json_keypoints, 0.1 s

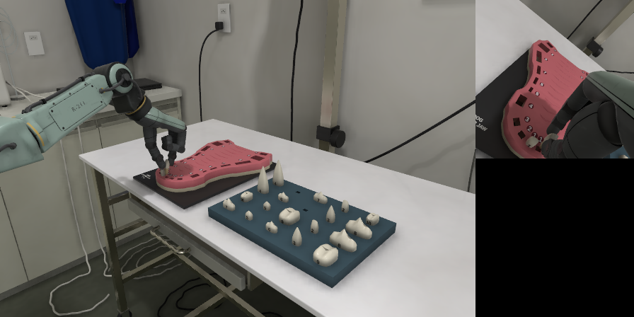R 440 193 847, -1 0 -100, 98 18 -1, 0, tips 19 43 148, 22 69 151, 8 53 78, -13 51 69. Camera 138 -660 1209, 48 79 -38, 85 -53 -3
{"arm": {"points": [440.3, 193.4, 966.6, 429.8, 191.4, 846.7, 449.5, 194.9, 846.6], "thumb": [19.2, 42.5, 148.4], "index": [21.5, 68.7, 150.6], "middle": [8.2, 53.1, 77.6], "ring": [-13.3, 50.7, 69.1]}}

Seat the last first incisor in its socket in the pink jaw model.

{"arm": {"points": [440.2, 193.4, 953.6, 429.9, 191.4, 833.6, 449.6, 195.0, 833.5], "thumb": [19.9, 49.3, 146.6], "index": [22.6, 61.6, 148.5], "middle": [8.1, 53.1, 78.1], "ring": [-13.2, 50.3, 69.6]}}
